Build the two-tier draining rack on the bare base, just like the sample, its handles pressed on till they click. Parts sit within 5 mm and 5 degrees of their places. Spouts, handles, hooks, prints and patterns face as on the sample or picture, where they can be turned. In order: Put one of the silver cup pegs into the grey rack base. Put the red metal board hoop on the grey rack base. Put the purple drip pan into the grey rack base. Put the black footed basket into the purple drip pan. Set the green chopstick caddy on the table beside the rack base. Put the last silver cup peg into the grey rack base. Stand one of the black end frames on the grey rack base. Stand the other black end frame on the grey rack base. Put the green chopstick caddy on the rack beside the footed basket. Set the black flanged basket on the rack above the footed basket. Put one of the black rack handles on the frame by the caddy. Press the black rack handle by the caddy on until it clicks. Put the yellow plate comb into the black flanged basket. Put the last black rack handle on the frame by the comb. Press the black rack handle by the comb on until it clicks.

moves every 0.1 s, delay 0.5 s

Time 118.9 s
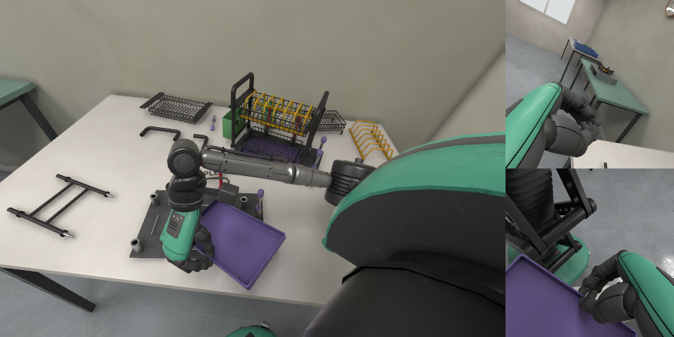C545 R483611297535593508453524415000t515539624i523553625m507552625r490540561l480538555e556577320 L369561270481537591597519513000t516455621i524446625m506448624r491460558l479463554e457607198 E460540

R490511515501482509500
R491512514501482509500
R491514513501484509500
R492517512501486508500
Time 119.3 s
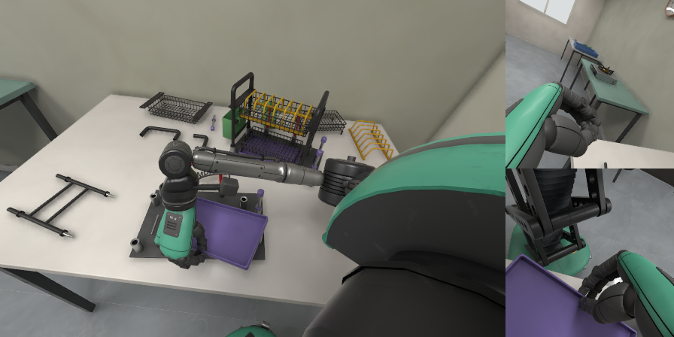C545 R478615302521596517474522406000t516539624i523553625m507552625r490540561l480538555e553577321 L369561270481537591597519513000t516455621i524446625m506448624r491460558l479463554e457607198 E460540

R495519508501490505500
R498519503
R500512500
hold
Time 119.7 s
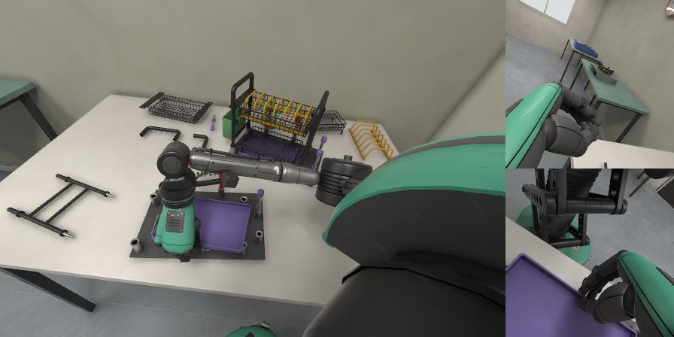C545 R473621308503598521495521402000t516539624i523553625m507552625r490540561l480538555e552577321 L369561270481537591597519513000t516455621i524446625m506448624r491460558l479463554e457607198 E460540

R500499500
hold
hold
R496500503500498500500
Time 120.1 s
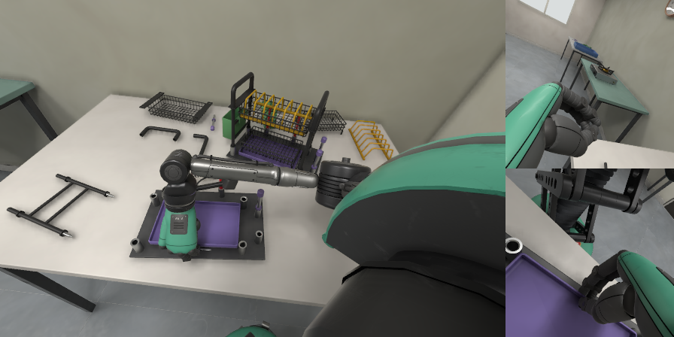C545 R472628310497598522502522402000t516539624i524553625m507552625r490540561l480538555e552578320 L369561270481537591597519513000t516455621i524446625m506448624r491460558l479463554e457607198 E460540

R493500505500497501500
R493500504
R497499501
hold
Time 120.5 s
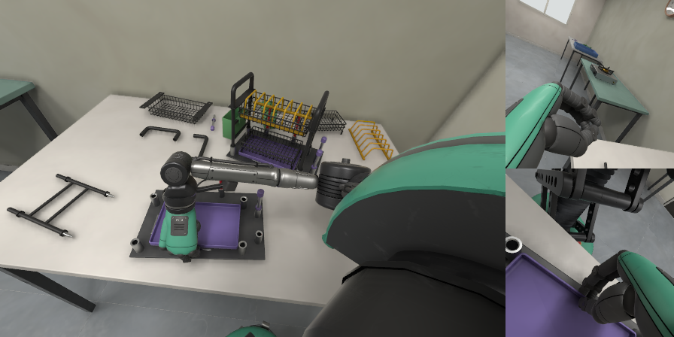C545 R472628310497597522502522403000t516539624i524553625m507552625r490540561l480538555e552578320 L369561270481537591597519513000t516455621i524446625m506448624r491460558l479463554e457607198 E460540

hold
hold
R500502500500500499500
R500504500499499499500
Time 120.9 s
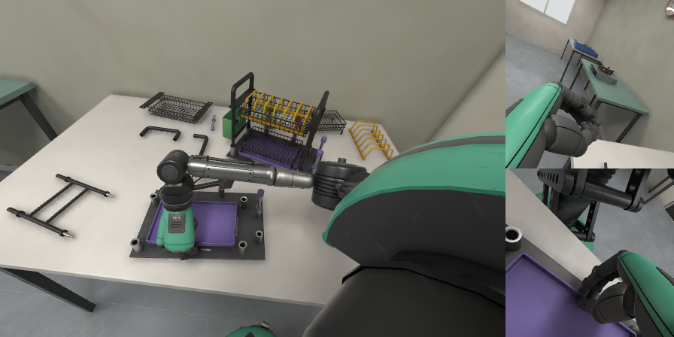C545 R470628311496598522504522403000t516539624i523553625m507552625r490540561l480538555e549579320 L369561270481537591597519513000t516455621i524446625m506448624r491460558l479463554e457607198 E460540

R500504500498499499500
R500502501498500499500
R500501501498500499500
R500500501497500500500
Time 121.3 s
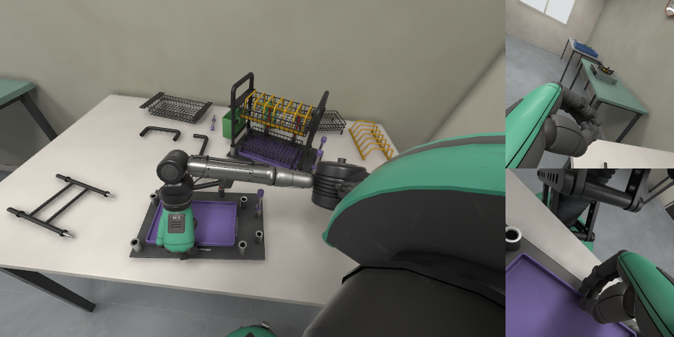C545 R470628311496598522504522403000t516539624i524553625m507552625r490540561l480538555e549579320 L369561270481537591597519513000t516455621i524446625m506448624r491460558l479463554e457607198 E460540

R500500500497500500500
R500501500
R500501500499500499500
R500500500
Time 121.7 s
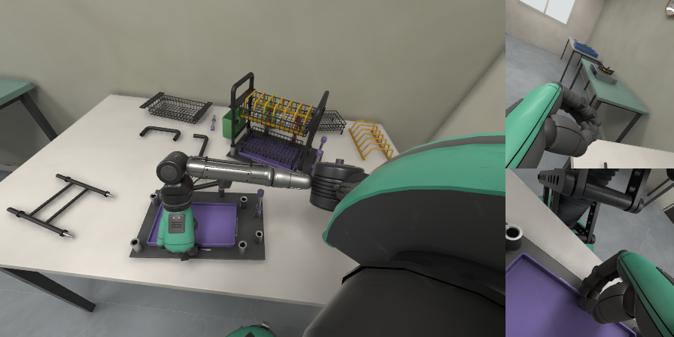C545 R470630311497598519505519402000t516539624i524553625m507552625r490540561l480538555e549579320 L369561270481537591597519513000t516455621i524446625m506448624r491460558l479463554e457607198 E460540

hold
hold
Rt502518493i498493497m499491495l500500499
Rt501506498i499498499m500497499l500500499
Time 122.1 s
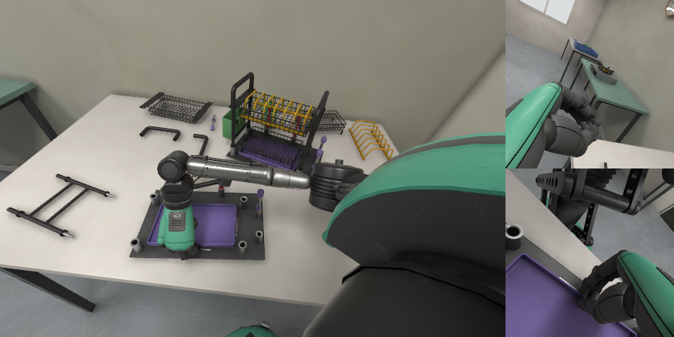C545 R470630311497599515505516401000t516539624i524553625m507552625r490540561l480538555e548579320 L369561270481537591597519513000t516455621i524446625m506448624r491460558l479463554e457607198 E460540

Rt500499500i500501500m500501500l500500501
Ri500501500l500500501
Rt500499500i500502500m500502500
Rt500498500i500502500m500503500
Rt500495500i500506500m500508500r500500501
Rt499492500i501509501m499510500r500500502l500500502
hold
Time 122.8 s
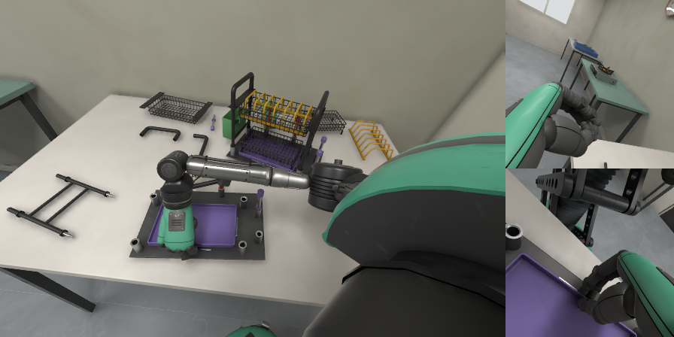C545 R470630311498599515506515401001t516537625i523554625m508553625r490540561l479538555e548579320 L369561270481537591597519513000t516455621i524446625m506448624r491460558l479463554e457607198 E460540

Rr500500502
Rr500500502l500500501
Rr500500502l500500501
Rr500500502
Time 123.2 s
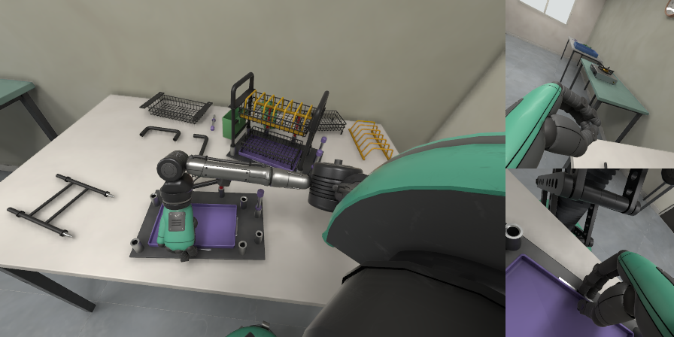C545 R470630311498599515506515401009t516534625i523558625m508558625r490540562l479538555e548579320 L369561270481537591597519513000t516455621i524446625m506448624r491460558l479463554e457607198 E460540

Rl501501501
hold
Rl500501501
hold
Rl500500501
R500495500i500501500m500501500
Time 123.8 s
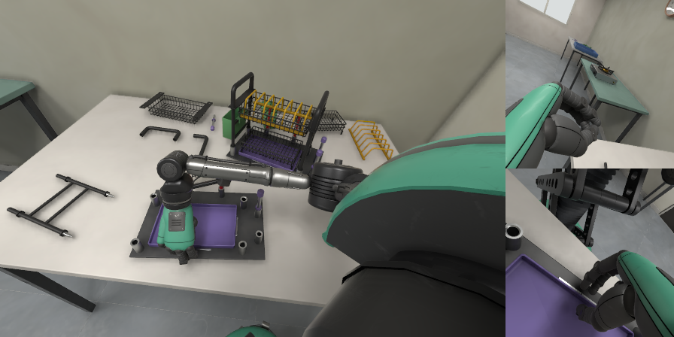C545 R470630311498599515506515401020t515529625i524564626m507564625r490540566l479538558e548579320 L369561270481537591597519513000t516455621i524446625m506448624r491460558l479463554e457607198 E460540

R500486500
R501476504499503501500
R504469510499507502500
R508469517499512502500
R510473522498516502500
R512478525498519503500
R512480526498520503500
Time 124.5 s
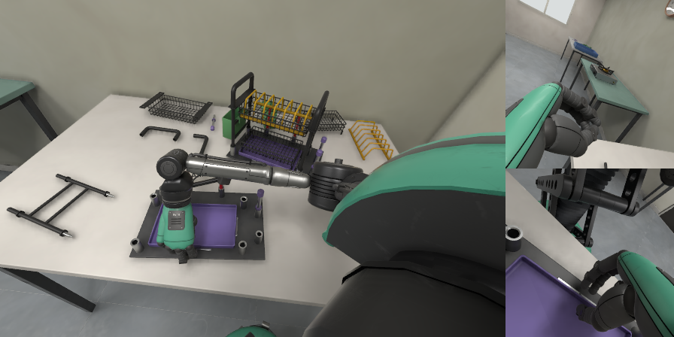C545 R470628311498599515506515401021t515529625i524565626m507565625r490540566l479539559e548579320 L369561270481537591597519513000t516455621i524446625m506448624r491460558l479463554e457607198 E460540

R512481527498519503500
R511481527498519503500
R512482527498520503500
R512482527498520504500
